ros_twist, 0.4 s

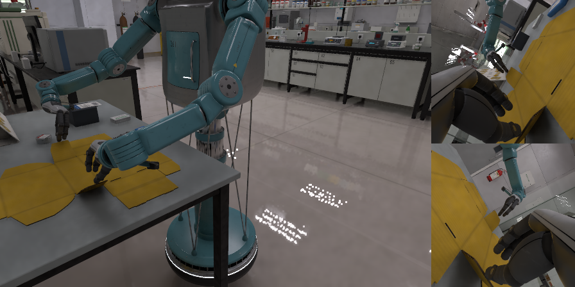R 531 -172 873, 28 46 -84, -14 89 44, 22, tips 15 26 126, 21 62 126, 4 63 125. L 533 165 874, 27 -47 -84, 15 88 -44, 22, tips 15 -25 125, 21 -62 126, 4 -63 125. Base. Camera 720 873 1247, -60 -69 -41, -75 66 -1

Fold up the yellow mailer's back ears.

right_twist: {linear: {x: 0.000, y: 0.081, z: 0.028}, angular: {x: 0.12, y: 0.00, z: 0.05}}
right_gripper: {position: 0.008}
right_thumb: {thumb_x: -0.002, thumb_y: 0.012, thumb_z: -0.003}
right_index: {index_x: 0.000, index_y: 0.000, index_z: 0.000}
right_middle: {middle_x: 0.000, middle_y: 0.000, middle_z: 0.000}
left_twist: {linear: {x: -0.001, y: -0.080, z: 0.026}, angular: {x: -0.11, y: 0.00, z: -0.05}}
left_gripper: {position: 0.008}
left_thumb: {thumb_x: 0.001, thumb_y: -0.010, thumb_z: -0.004}
left_index: {index_x: 0.000, index_y: 0.000, index_z: 0.000}
left_middle: {middle_x: 0.000, middle_y: 0.000, middle_z: 0.000}
cmd_vel: {linear: {x: 0.000, y: 0.000}, angular: {z: 0.000}}
